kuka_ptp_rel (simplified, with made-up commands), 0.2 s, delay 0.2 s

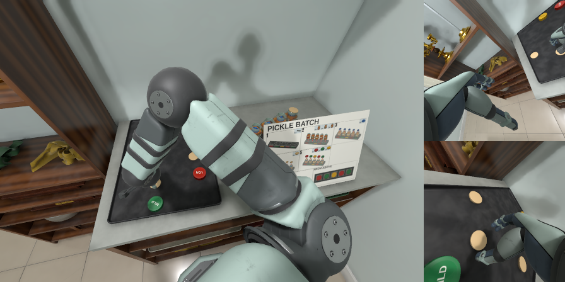R joints 126 -10 32 109 41 13 32, 501 -59 62, 0 0 -100, 98 -21 0, 60, tips 12 3 105, 19 75 106, 5 75 105, -8 34 55. L joints 170 54 55 137 73 -17 -11, 379 230 321, 0 0 -100, -100 0 0, 81, tips 13 10 103, 18 -89 104, 3 -89 105, -11 -90 102. Torso joints 709. Base. Head -39 49. Camera 114 -47 640, 51 -41 -75, -63 -78 0

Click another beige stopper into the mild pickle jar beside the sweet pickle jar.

R: PTP_REL {A1 -2.28, A2 -0.61, A3 -0.97, A4 -1.16, A5 -0.28, A6 1.30, A7 0.16}
L: PTP_REL {A1 0.08, A2 0.02, A3 0.04, A4 0.09, A5 0.03, A6 -0.05, A7 0.07}
